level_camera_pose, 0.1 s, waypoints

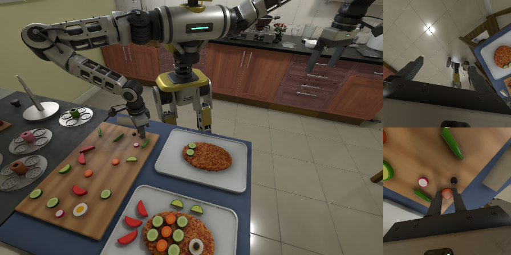R -192 530 518, 0 100 0, -53 0 85, 26. L 470 235 593, 0 100 0, -91 0 -43, 110. Base. Camera 1357, 3 68 73, 100 -5 0
R452632380500600500447500585026 L617559398500600500409500457110 B500500500

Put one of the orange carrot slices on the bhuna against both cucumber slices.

R452633380500600500447500585023
